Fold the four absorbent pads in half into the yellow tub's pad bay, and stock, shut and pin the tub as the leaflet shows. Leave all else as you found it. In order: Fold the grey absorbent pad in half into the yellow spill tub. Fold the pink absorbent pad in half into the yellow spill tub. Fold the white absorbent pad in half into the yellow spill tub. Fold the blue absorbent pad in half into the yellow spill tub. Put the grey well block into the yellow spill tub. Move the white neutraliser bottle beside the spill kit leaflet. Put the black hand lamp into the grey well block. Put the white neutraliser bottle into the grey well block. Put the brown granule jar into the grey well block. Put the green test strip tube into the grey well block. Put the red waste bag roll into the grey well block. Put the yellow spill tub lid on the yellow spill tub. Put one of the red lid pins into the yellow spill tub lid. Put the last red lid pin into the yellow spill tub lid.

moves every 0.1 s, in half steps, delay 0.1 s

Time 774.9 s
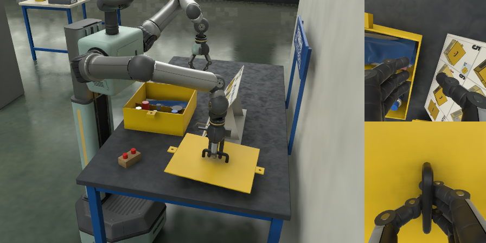C530 R537704548500600500523500597000t500496641i523500644m500507646r477499644e465611548 L526667691500600499600500492041t500526645i523467646m500468647r477467647e501589762

hold
hold
R492490498r500490495
R484484496498500498500
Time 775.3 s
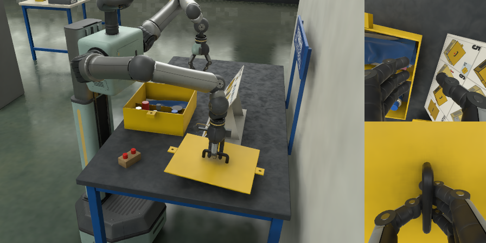C530 R537705547500600500523500597000t500496641i523500644m500507646r477499644e465611548 L526667691500600499600500492041t500526645i523467646m500468647r477467647e501589762

R474476490e479480483
R465468484499498496500e467474474
R453460479499496496500e453472463
R445454481501496496500e444472458
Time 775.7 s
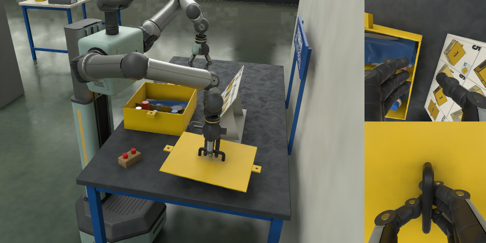C530 R532700545502600499522500598000t500496641i523500644m500507646r477499644e460607543 L526667691500600499600500492041t500526645i523467646m500468647r477467647e501589762

R438454486501492496500e438472459
R430458492501490496500e433474460
R429460498500488498500r500492496e434480465
R427464504500484498500e437480471
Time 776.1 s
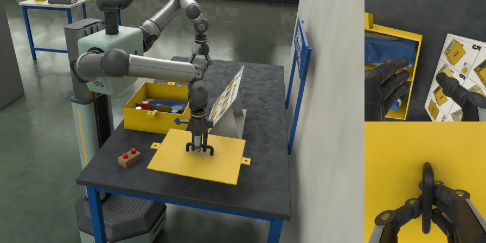C530 R519692542505600499516500599000t500496641i523499644m500507646r477498644e445601533 L526667691500600499600500492041t500526645i523467646m500468647r477467647e501588762

R426468510500482500500
R425470514500484500500
R427470516500482500500
R426472518500478502500r500491495
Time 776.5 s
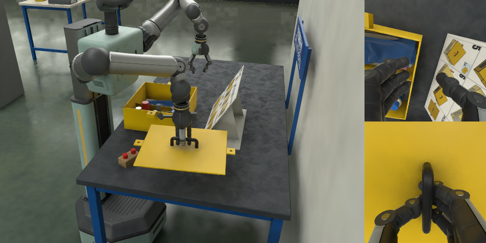C530 R503686544506600500503500600000t500496641i523499644m500507646r477498644e430598527 L526667691500600499600500492041t500526645i523467646m500468647r477467647e501589762

R430474521502476502500
R435476526502474502500e453494489
R444480530502470500500e461494493
R456486531500470500500r500492496e474496496
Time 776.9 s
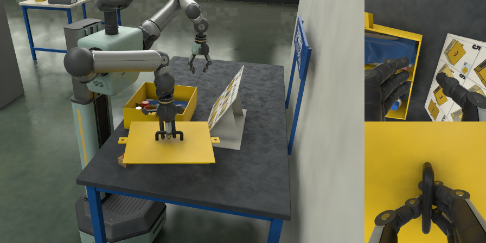C530 R488681549506600501484500599000t500496641i523499644m500507646r477498644e418597523 L525667691500600499600500492041t500526645i523467646m500468647r477467647e501589761

R468490532500470500500e486496499
R476492532500470502500e497492503
R482494533500470502500e502492502
R484494535502470500500e503494503
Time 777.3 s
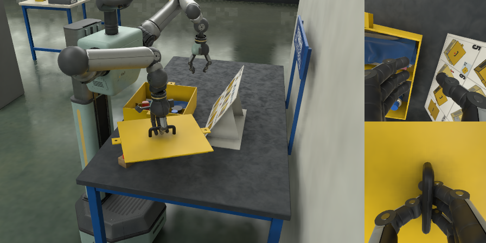C530 R482680556505600502462500593000t500496641i523499644m500507646r477498644e413596523 L526667691500600499600500492041t500526645i523467646m500468647r477467647e501589761

R484496535502470500500e503494503
R482496533500470500500e505494505
R483494531500470500500e505494505
R482494533502470500500i500494497r500491495e505492505
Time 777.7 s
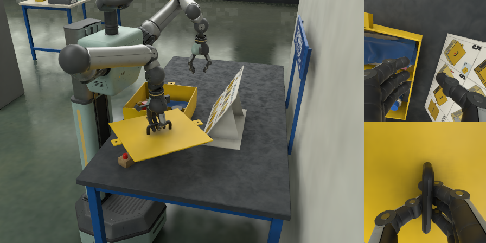C530 R479680563504600503442500582000t500496641i523499643m500507646r477498644e414595523 L525667691500600499600500492041t500526645i523467646m500468647r477467647e501589761

R484494533502470500500
R484496535500470500500
R488496536500470500500
R491496539500470500500r500492496
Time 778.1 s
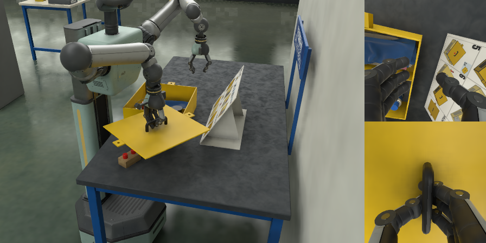C530 R476680570503600504425500567000t500496641i523499643m500507646r477498644e415593524 L526667691500600499600500492041t500526645i523467646m500468647r477467647e501588761

R496494544502470500500
R500494547502470500500
R503496552500470500500
R508496555500470500500e545478529
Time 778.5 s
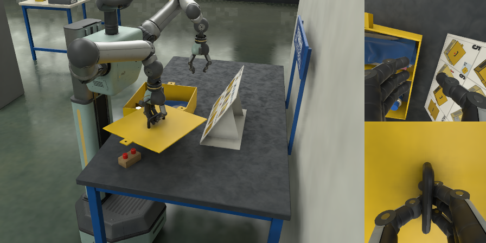C530 R476680580502600505412500548000t500496641i523499643m500507646r477498644e420591527 L526667691500600499600500492041t500526645i523467646m500468647r477467647e501588761

R513496558500470500500e550476534
R517494561502472500500e554480535
R519494562502472500500e555484537
R521496562500470498500e556486542
